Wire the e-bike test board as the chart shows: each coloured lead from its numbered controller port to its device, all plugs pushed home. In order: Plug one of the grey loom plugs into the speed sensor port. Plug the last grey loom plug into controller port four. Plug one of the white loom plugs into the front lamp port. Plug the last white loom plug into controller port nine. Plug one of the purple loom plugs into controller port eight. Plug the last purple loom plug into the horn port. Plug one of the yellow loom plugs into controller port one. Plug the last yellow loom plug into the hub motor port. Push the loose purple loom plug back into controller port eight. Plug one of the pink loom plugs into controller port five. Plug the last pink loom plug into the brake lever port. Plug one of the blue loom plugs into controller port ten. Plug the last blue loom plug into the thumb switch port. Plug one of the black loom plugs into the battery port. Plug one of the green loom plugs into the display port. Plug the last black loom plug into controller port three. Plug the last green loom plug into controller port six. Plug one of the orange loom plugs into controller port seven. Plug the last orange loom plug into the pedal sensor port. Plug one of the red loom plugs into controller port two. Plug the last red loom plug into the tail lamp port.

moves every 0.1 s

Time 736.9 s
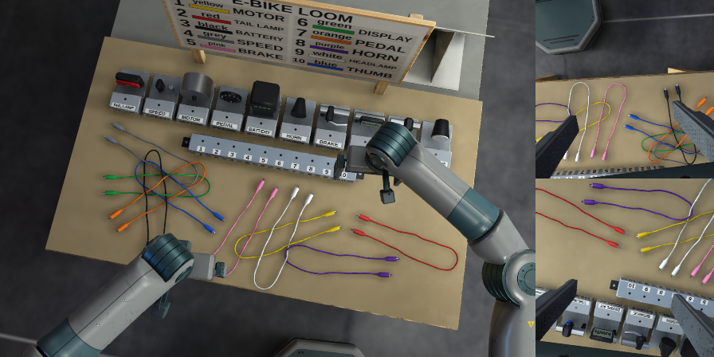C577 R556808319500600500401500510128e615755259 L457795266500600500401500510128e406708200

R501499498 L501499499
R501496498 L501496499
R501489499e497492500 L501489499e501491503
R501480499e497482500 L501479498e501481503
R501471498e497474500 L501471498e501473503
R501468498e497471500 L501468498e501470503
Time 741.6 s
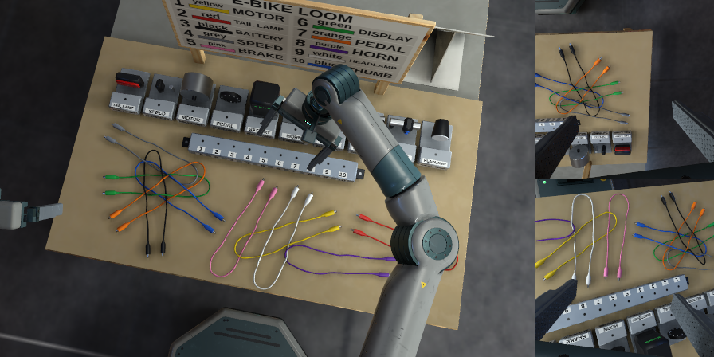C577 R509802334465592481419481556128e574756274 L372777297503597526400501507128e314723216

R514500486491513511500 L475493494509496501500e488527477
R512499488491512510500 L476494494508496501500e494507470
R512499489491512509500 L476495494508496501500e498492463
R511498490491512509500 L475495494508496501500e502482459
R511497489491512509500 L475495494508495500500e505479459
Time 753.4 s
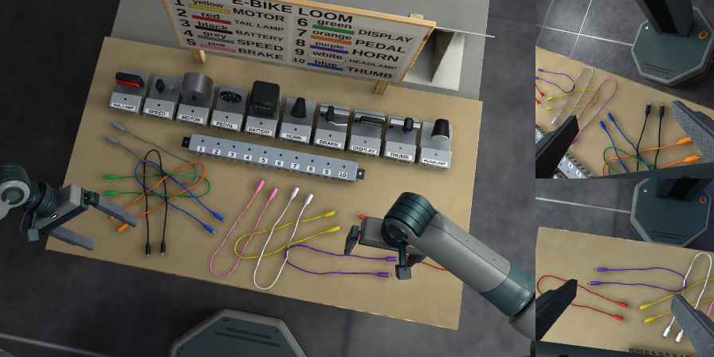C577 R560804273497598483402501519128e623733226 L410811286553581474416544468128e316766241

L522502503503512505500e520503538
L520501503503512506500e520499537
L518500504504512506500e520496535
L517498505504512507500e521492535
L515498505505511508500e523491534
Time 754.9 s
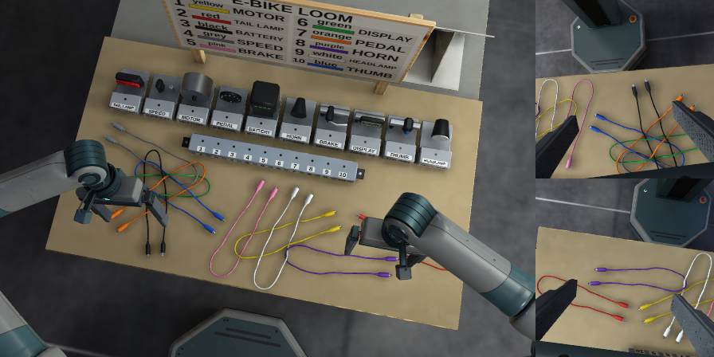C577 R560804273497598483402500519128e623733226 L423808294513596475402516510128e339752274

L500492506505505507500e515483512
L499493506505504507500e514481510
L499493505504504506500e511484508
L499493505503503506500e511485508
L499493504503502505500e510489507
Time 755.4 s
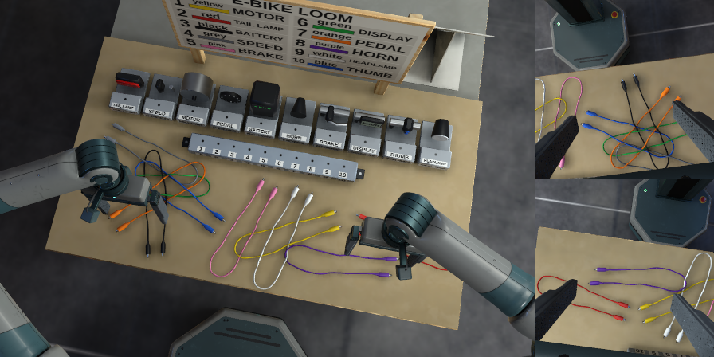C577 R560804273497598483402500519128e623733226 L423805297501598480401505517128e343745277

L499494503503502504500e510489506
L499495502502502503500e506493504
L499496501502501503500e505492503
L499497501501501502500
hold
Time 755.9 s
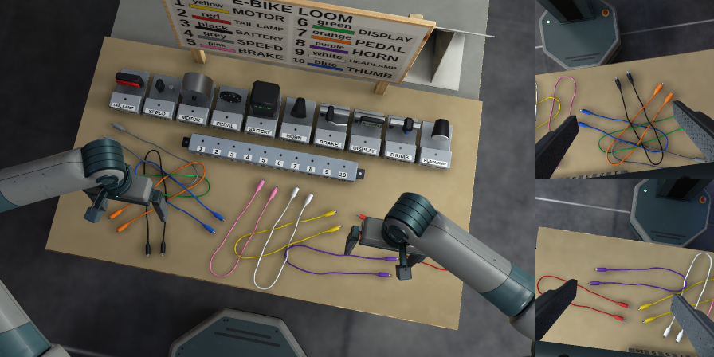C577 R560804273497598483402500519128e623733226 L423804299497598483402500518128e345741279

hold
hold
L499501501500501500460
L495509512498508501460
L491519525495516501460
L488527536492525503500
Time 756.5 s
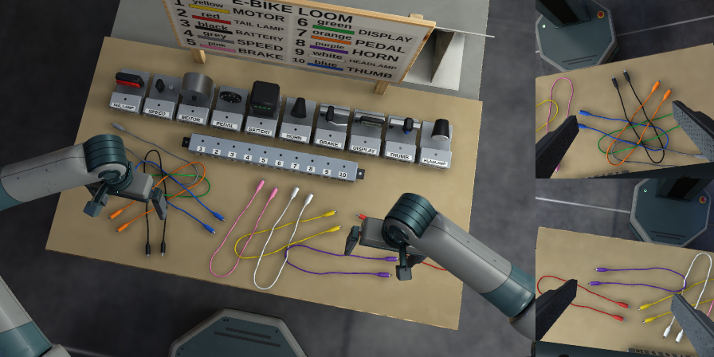C577 R560804273497598483402500519128e623733226 L421806302495598481403500526128e347742280

L487532542490530504500
L486533543490534506460
L487532542490535507460e542508527
L487529539491536508460e546497526
L487528538492536509476e548489524
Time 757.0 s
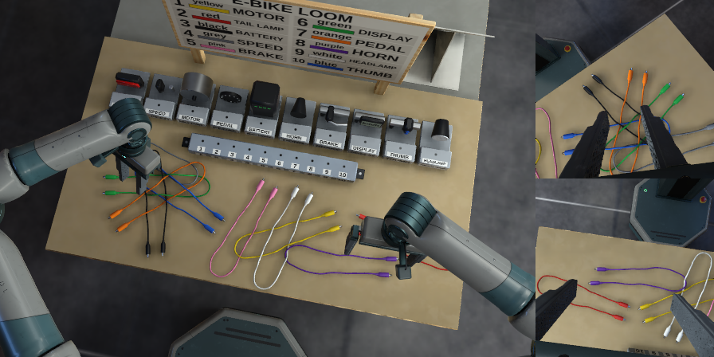C577 R560804274497598483402500519128e623733226 L416819319477593472424501565044e361747290

L487526537493537510500e548492522
L487526537494537511500
L488525536496537512500
L488526536497537512500
L488525536498537513500
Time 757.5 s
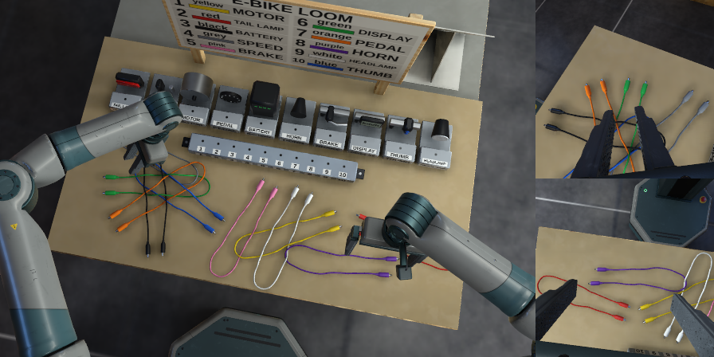C577 R560804273497598483402500519128e623733226 L411830334452586481465501594028e377747298

L488526536499537513500
L488526537500537513500e525510508
L488527538501537513500e519513506
L487529538502537513500e512517504
L486532539504537513500
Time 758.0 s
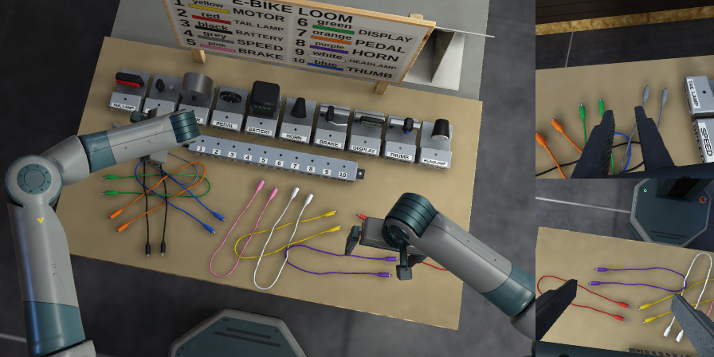C577 R560804273497598483402500519128e623733226 L407840348435576506510501600028e386753301

L485536540505537512500
L484540540506536511500e491530497
L484541533505530509500e487538495
L486539524504522506500e487538494
L490528514503514503500
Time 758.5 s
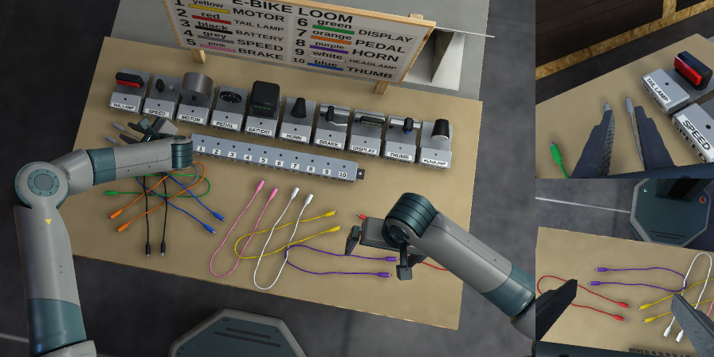C577 R560804273497598483402500519128e623733226 L400857364435563542555501583028e383764300

hold
hold
L500500499501501500500
hold
hold
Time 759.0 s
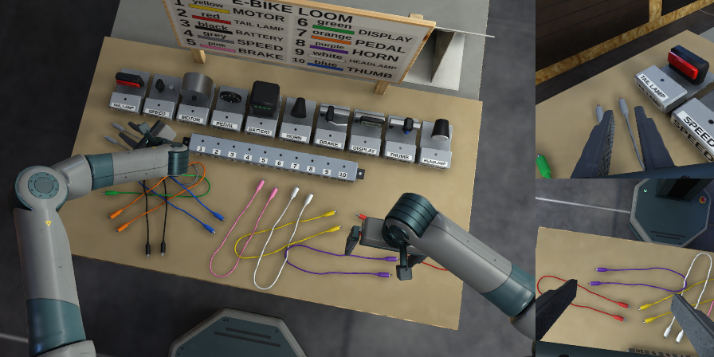C577 R560804273497598483402500519128e623733226 L399861365437562548561500579028e382767299

L489507506500494500500
L480515512500488500500
L474522515500486500500
L476524514501488500500
L481521510501492500500
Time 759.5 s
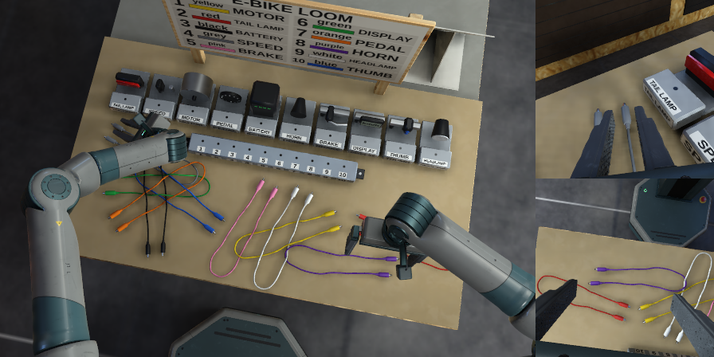C577 R560804273497598483402500519128e623733226 L391868370431562538549501587028e386774300

L488517506
L494511502
hold
hold
L499500499500501500472
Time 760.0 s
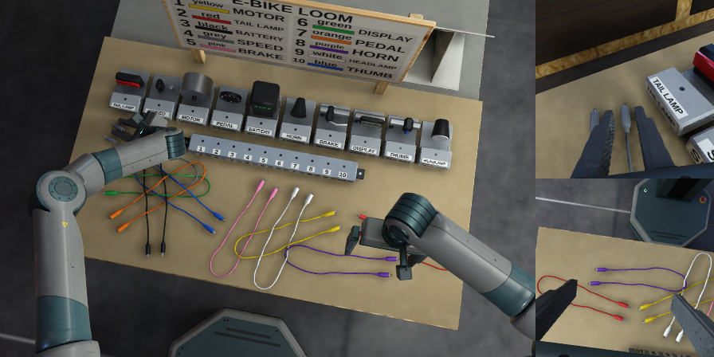C577 R560804273497598483402500519128e623733226 L389872371430561537547500589028e388778299

hold
hold
hold
hold
hold
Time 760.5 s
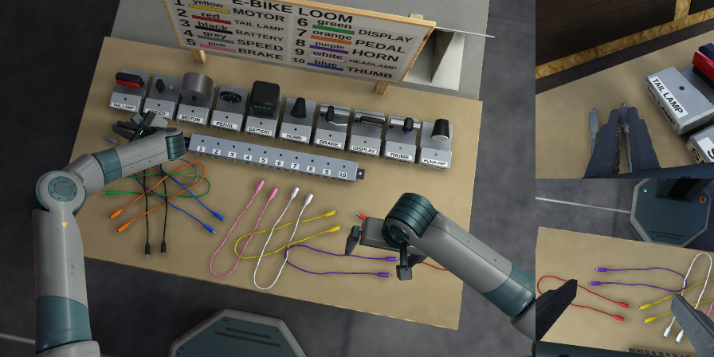C577 R560804273497598483402500519128e623733226 L389872371430561537547500588012e387778299

hold
hold
hold
hold
L499483499500499499500
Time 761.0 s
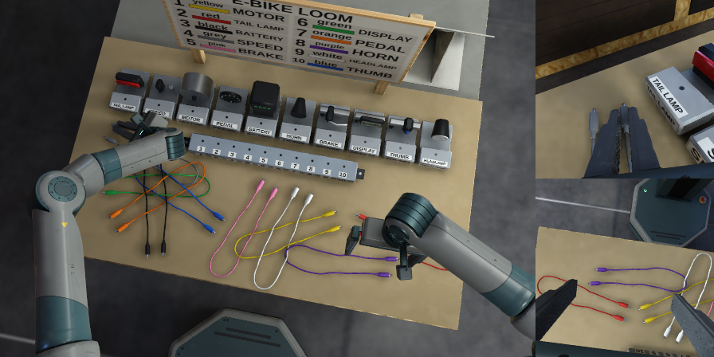C577 R560804273497598483402500519128e623733226 L389872371430562537547500588012e387778299

L501466498
L506446493499495496500e487464502
L512435485497492494500e489457503
L520429476495487491500e490453501
L528428468494485488500
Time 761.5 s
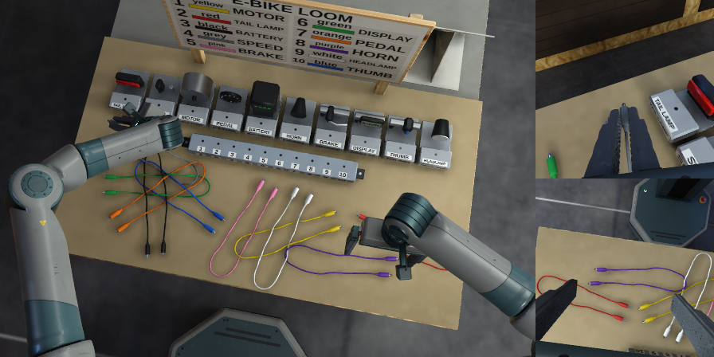C577 R560804273497598483402500519128e623733226 L393850367433568529539499592012e381764300

L533430461494482486500
L537432457494481484500
L539433454495479483500e495465497
L540433453495478482500e496457495
L541432452496477481500e497446492
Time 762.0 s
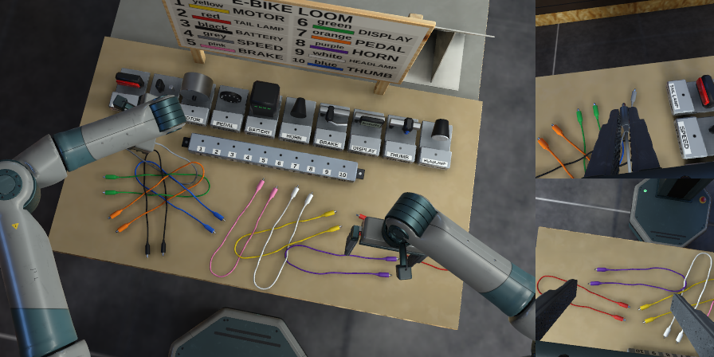C577 R560804273497598483402500519128e623733226 L408823350445583509513499599012e377748298

L541432452497477480500e495447490
L540431453499476479500e489454487
L538430456500475478500e484463485
L532426461501475478500e479467482
L527422468502476478500e478468480
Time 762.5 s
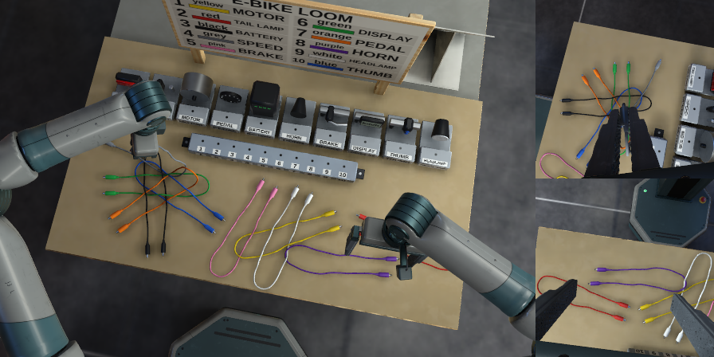C577 R560804273497598483402500519128e623733226 L424795333471596496480499598012e371729292

L519417476504477479500e477469478
L513414484505477480500e478469477
L507412490507477481500e479470476
L504412494508478482500e483470477
L505412495509479483500e487470477
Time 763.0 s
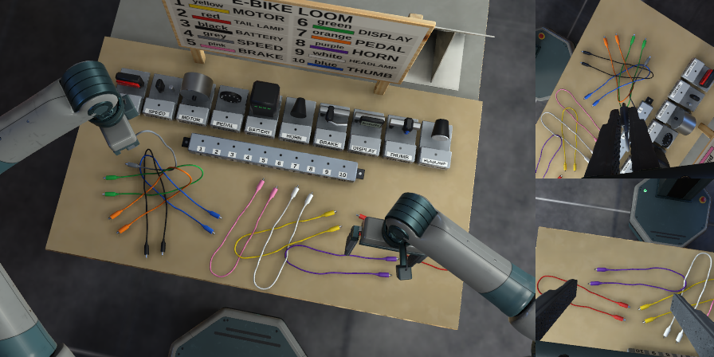C577 R560804273497598483402500519128e623733226 L428761328499600500450499587012e362716282

L508413493509480484500e493469479
L518417486509482486500e500467481
L529424478509483488500e507466483
L540437471509485490500e512467486
L544452468508488492500e515471490
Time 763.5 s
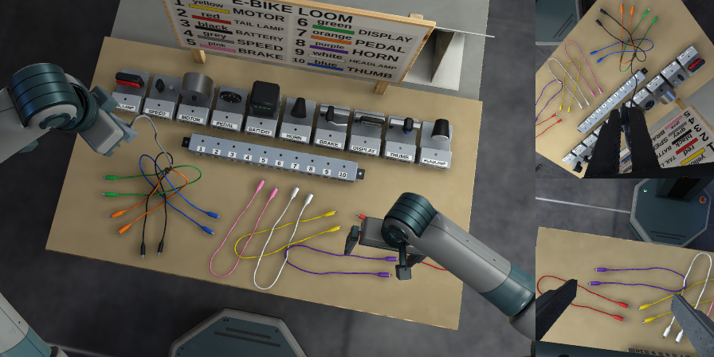C577 R560804273497598483402500519128e623733226 L438731322515598515430500572012e361703274

L534471475505492494500e512481494
hold
hold
L500498498
hold
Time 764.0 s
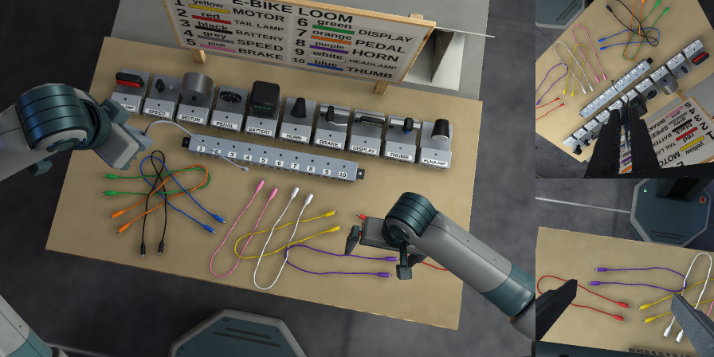C577 R560804274497598483402500519128e623733226 L445726317518597519427500568012e364698272

hold
hold
hold
L500499498
hold
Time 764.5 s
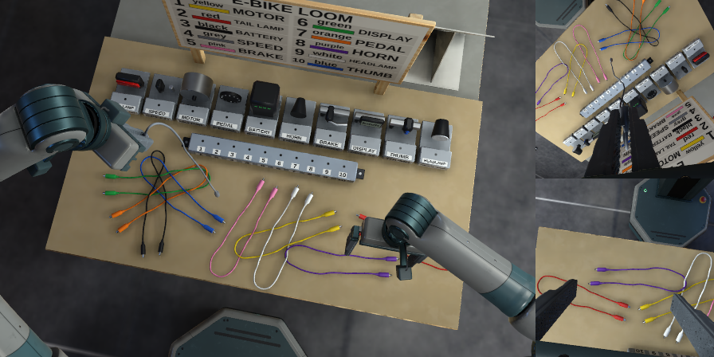C577 R560804273497598483402500519128e623733226 L445725317518597519427500568012e364698272

hold
hold
hold
hold
hold
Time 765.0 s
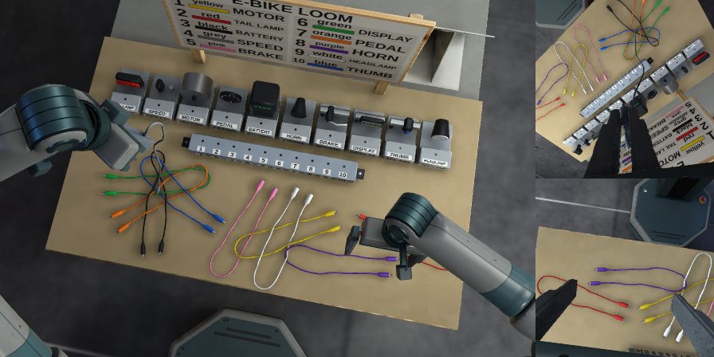C577 R560804273497598483402500519128e623733226 L445725317518597519427500568012e364698272

L519502483501499500500
L538505467502497499500
L557507452503496498500e527481501
L566510446503495497500e533477500
L567520446502494497500e536478501
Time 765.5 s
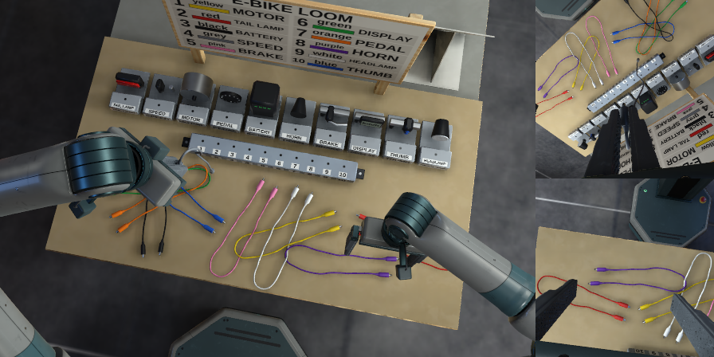C577 R560804273497598483402500519128e623733226 L463728303518596523424499564012e370692272

L561534452503494496500
L543554470503493496500
L523571489503493496500
L501580509503493496500e494528520
L486582524504493496500e483536521
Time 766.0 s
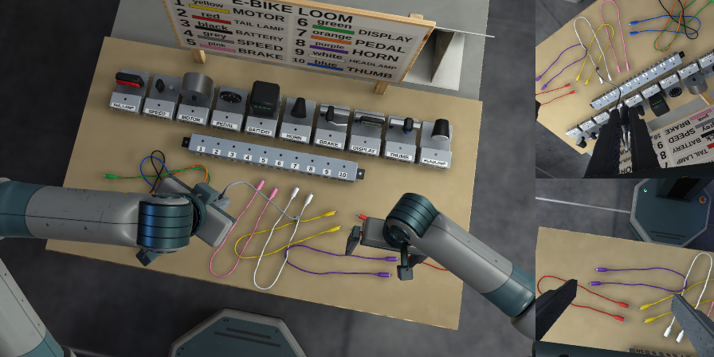C577 R561804273497598483402500519128e623733226 L476752296519593530417499556012e379692276

L475578536504492495500e475541518
L470572544505492496500
L465564552505491496500
L461558558506491497500
L458554562506491497500
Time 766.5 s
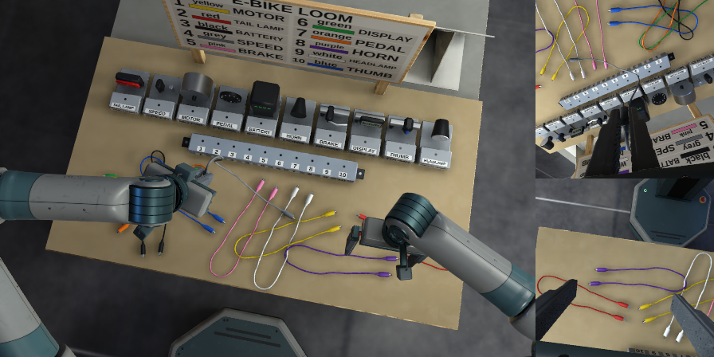C577 R560804273497598483402500519128e623733226 L464780316521590538411501546012e367709282

L457552564507491497500
L456551565507491498500e473543503
L456551565507491498500e477541502
L457552564507491498500e481540502
L457553563506491498500e483541502
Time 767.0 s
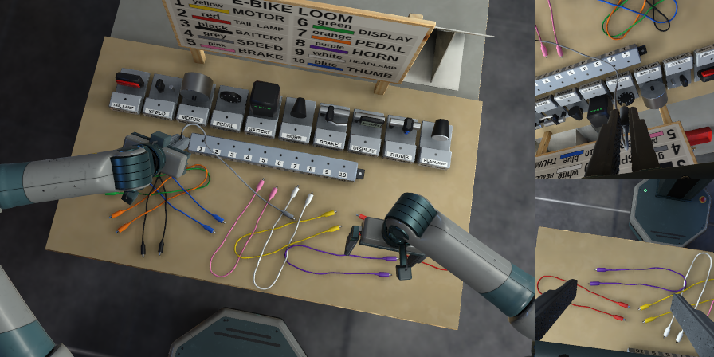C577 R560804273497598483402500519128e623733226 L447801342519586547406501535012e356727283

L457555562506492498500e487542503
L457556562506492498500e491540504
L457556561507492499500e495539505
L457557561507492499500e499538506
L457557560506493499500e504538508
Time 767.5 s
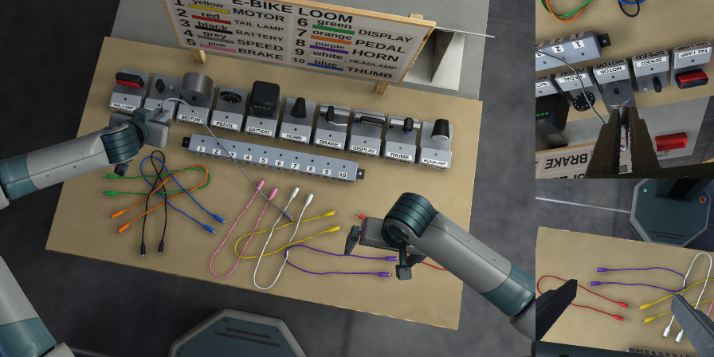C577 R560804273497598483402500519128e623733226 L432822364515582554403501526012e352742284

L460559558505494499500e509538510
L467561551505494499500e515540513
Re499500502 L476562541505495500500e519540514
L487559527
L494552516
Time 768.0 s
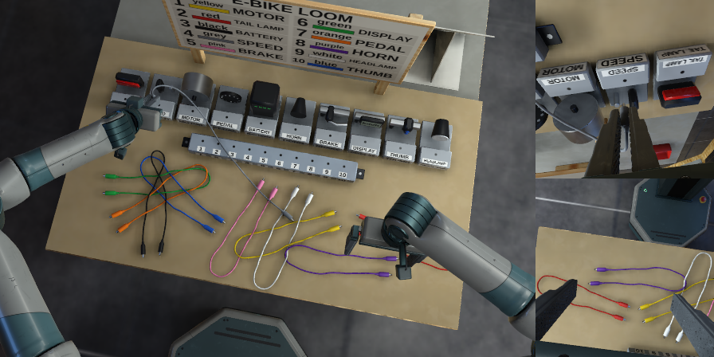C577 R560804273497598483402500519128e623733226 L420849384512579560402500519012e357757288

L498540507
L499528503
L499515500
hold
hold
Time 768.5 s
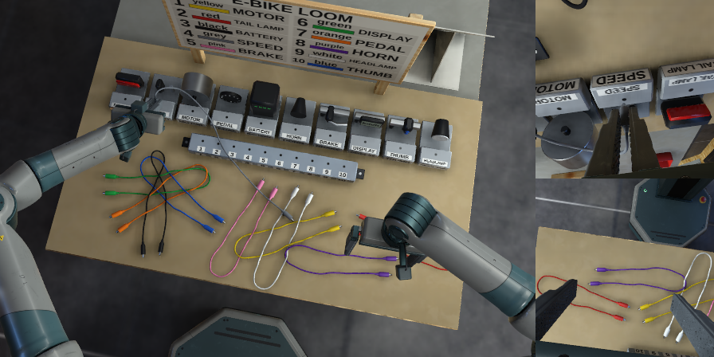C577 R560804273497598483402500519128e623733226 L419859385511579561402500519012e359765290

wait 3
L500499499
L500499500
hold
L500499500
hold
hold
L499501499
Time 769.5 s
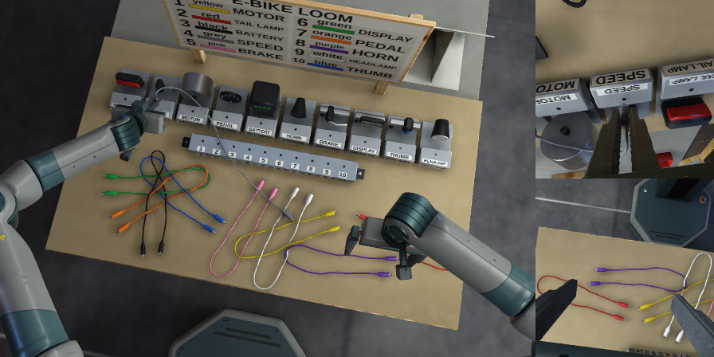C577 R560804273497598483402500519128e623733226 L419859386511579561402500519012e360765290

L498503498
L498506498
L499509499
L500514499
L500517499
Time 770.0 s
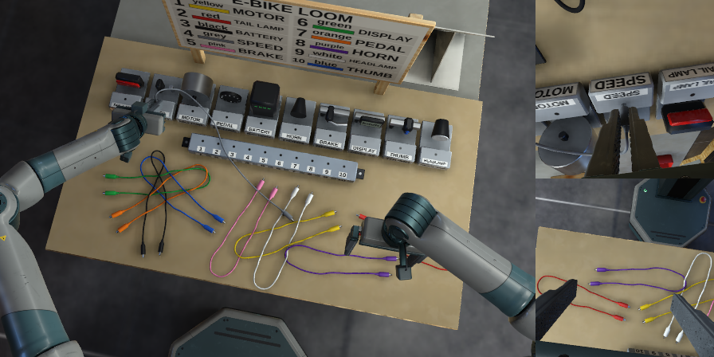C577 R560804273497598483402500519128e623733226 L419861386511579561402500519012e360767290

L500516498e509508504
L499513498e508504504
L499503498e505497503
L499497498e501495501
L499496498
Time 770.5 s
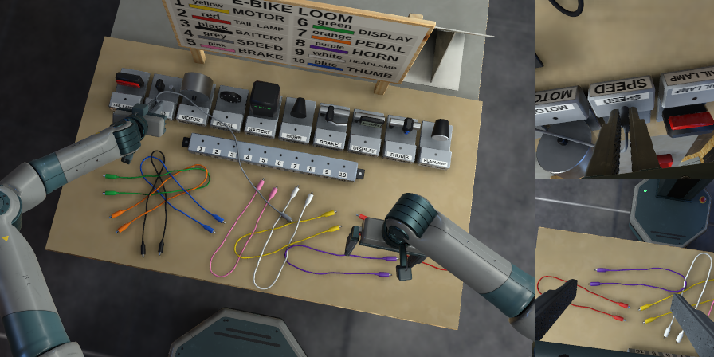C577 R560804273497598483402500519128e623733226 L419863386512578562402500519012e361768290

hold
hold
hold
hold
hold
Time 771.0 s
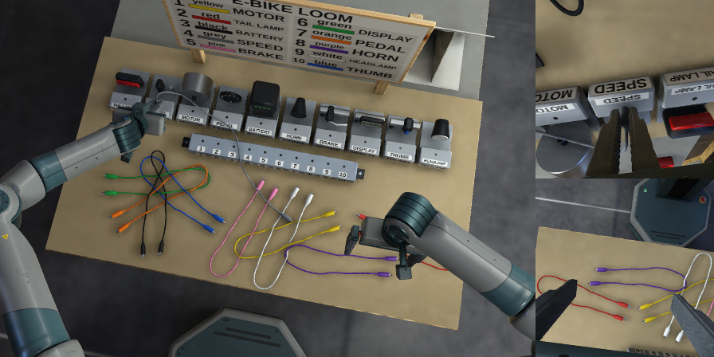C577 R560804273497598483402500519128e623733225 L419863386512579560402500519012e361767290

L500496498500500500516
hold
hold
hold
L499492494
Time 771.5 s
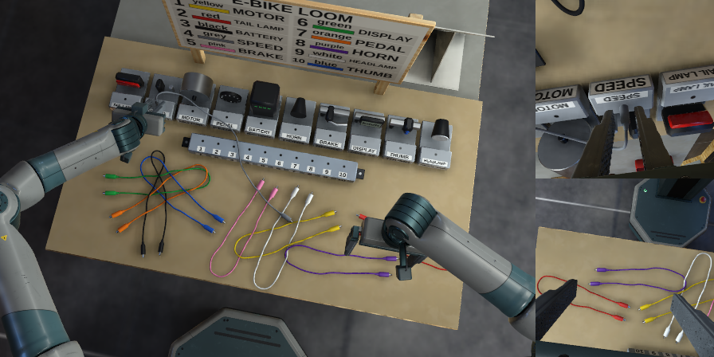C577 R560804273497598483402500519128e623733225 L419862385511579560402500519028e360767290

L497478484
L496461473499499500500
L497449462497498500500e475469486
Re499499502 L504447454492494501500e485464491
L516452447485489502500e502461501
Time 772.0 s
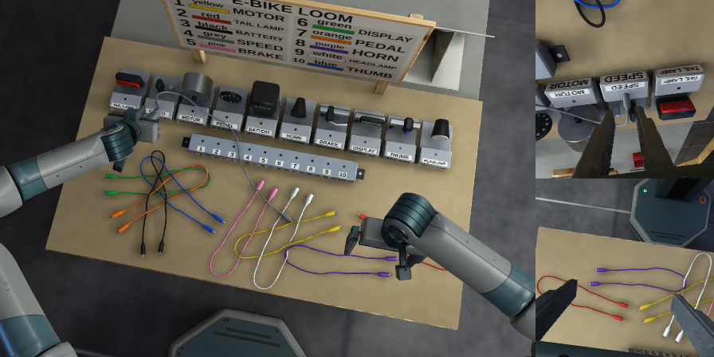C577 R560804273497598483402500519128e623733226 L419846373509581558401501515028e352758285

L532465445478484502500e525467515
L546481446473480502500e546473526
L555494449470478501500e560484532
L558503453468477499500e565495532
L558507456468477497500e563505528
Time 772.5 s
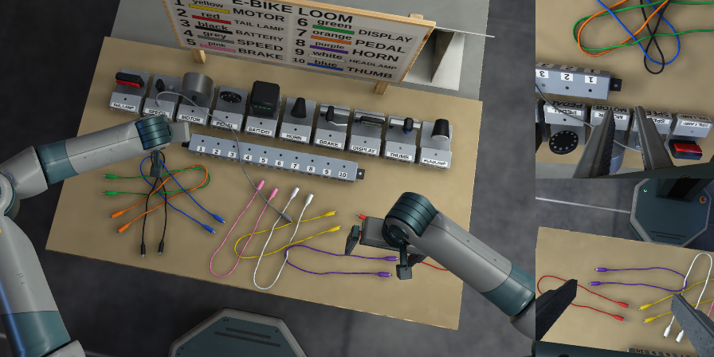C577 R560804273497598483402500519128e623732226 L435840356498596529401501490028e367748294

L557509459468477494500e557514523
L556509461469477492500e550521518
L555509462470477490500e543526514
L554510462471478488500e535528510
L553510463472478486500
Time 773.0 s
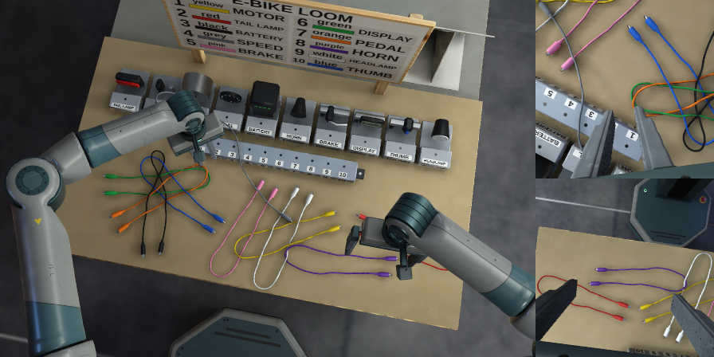C577 R560804273497598483402500519128e623732226 L460845339509598483411500455028e386755301

L554510463473477484500
L555510463474477482500
L557510462475477481500
L559511460477477479500e499547494
L560515459479478479500e495550490
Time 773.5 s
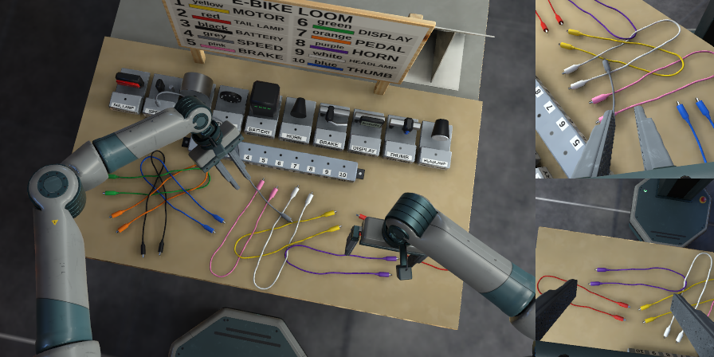C577 R560804273497598483402500519128e623732225 L481849326538584460427500432028e390771301

L558520459481479479500e495553488
L551526465485482482500
L539531473489486486500
L525528482494491490500
L513518490
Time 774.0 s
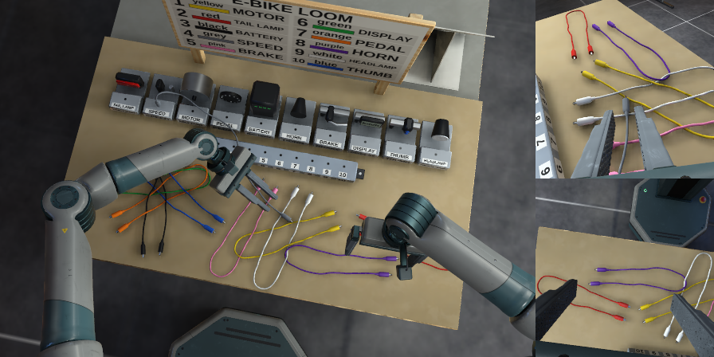C577 R560804273497598483402500519128e623732225 L501860313565563457445499416028e390790296

L505508495
L501502498
hold
L499500499500500500500
L500500498
L509506491500502500500
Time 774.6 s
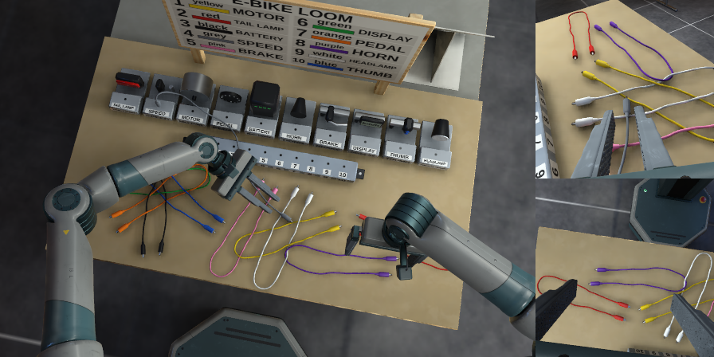C577 R560804273497598483402500519128e623732226 L502862312566562457446500416028e390793295

L518513484500504500500
L523520480500505500500
L523522482500504500500
L517521486
L511517490
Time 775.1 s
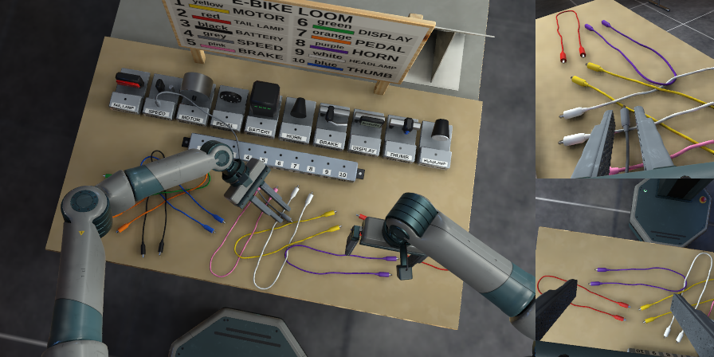C577 R560804273497598483402500519128e623732226 L510869306564561454442500419028e398798295

L504511495e509505499
L501505497
hold
L500500499501500500473
hold
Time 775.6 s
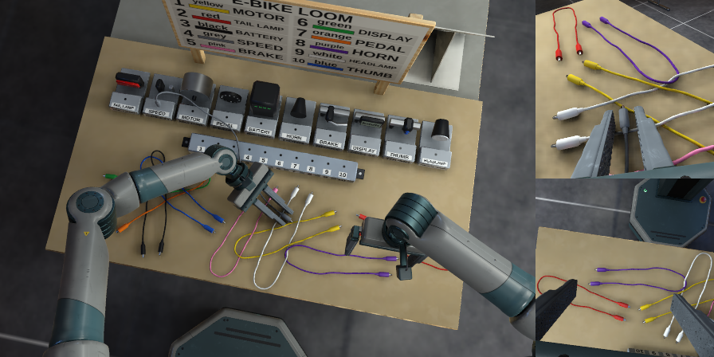C577 R560804273497598483402500519128e623732226 L511872305564561454442500419026e399799295

hold
hold
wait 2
L497484502502502503500
L494468507504506506500
L491454514510512512500
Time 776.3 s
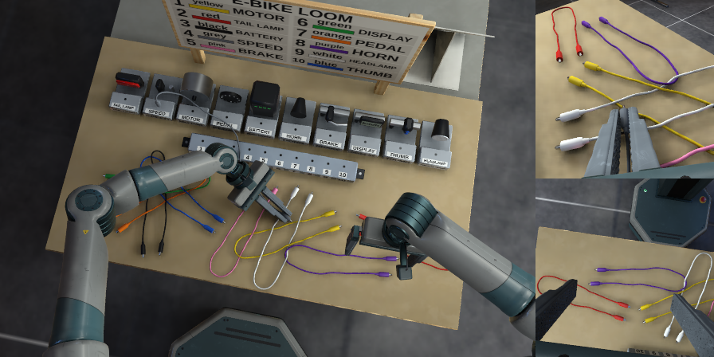C577 R560804273497598483402500519128e623732225 L511868306562564454440500420012e399796296

L487453519516518518500
L485457524521521521500
L482464528525523522500e543430517
L481471530527524522500
L479476531528524520500
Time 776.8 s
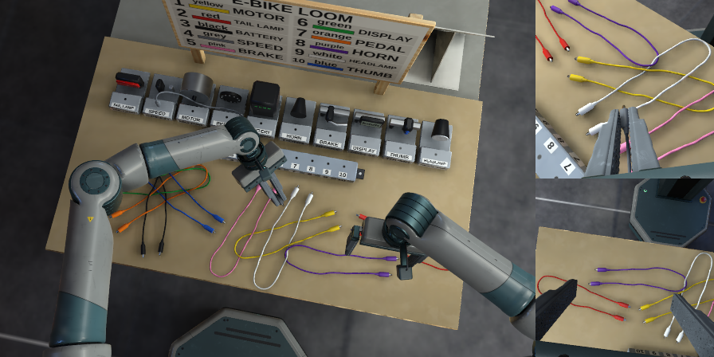C577 R560804273497598483402500519128e623732226 L505853315530588462420501440012e411770304

L478481532529524518500
L478484532530523516500
L479487533531524514500
L479488533532524511500
L479489533533524509500e503465498
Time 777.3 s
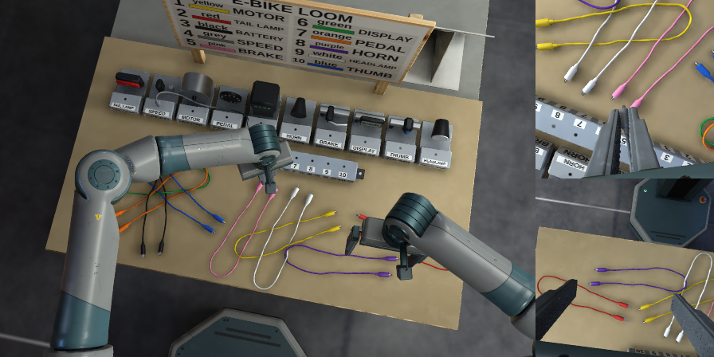C577 R560804273497598483402500519128e623732226 L497847329501600498405500470012e419751304

L478489534533523507500e494466497
L477490536534523504500
L476493538533523502500
L477501540533524500500
L479511539532523498500
